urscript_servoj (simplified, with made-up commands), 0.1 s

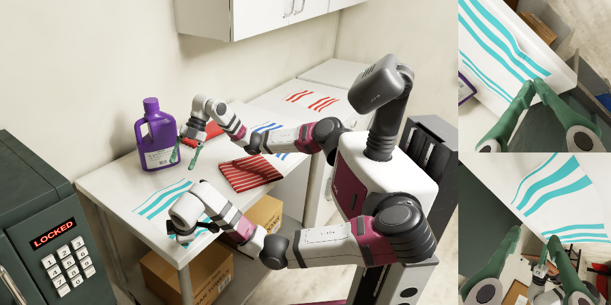R joints 52 40 99 69 -107 -41, 572 -246 143, 42 46 -79, -91 27 -33, 50. L joints 62 -8 74 27 -109 45, 574 -14 38, 16 -45 -88, -12 87 -47, 0. Torso joints 688. Camera 472 628 727, -6 -84 -54, -100 8 -2
right: servoj([0.9053, 0.7017, 1.7360, 1.2001, -1.8629, -0.7112])
right: rq_move(127)
left: servoj([1.0754, -0.1406, 1.2870, 0.4649, -1.8966, 0.7940])
left: rq_move(255)
set_torso([0.688])

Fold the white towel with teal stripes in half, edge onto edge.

right: servoj([0.9049, 0.7026, 1.7344, 1.2010, -1.8616, -0.7127])
left: servoj([1.0990, -0.1497, 1.2502, 0.4381, -1.9081, 0.7813])
left: rq_move(153)
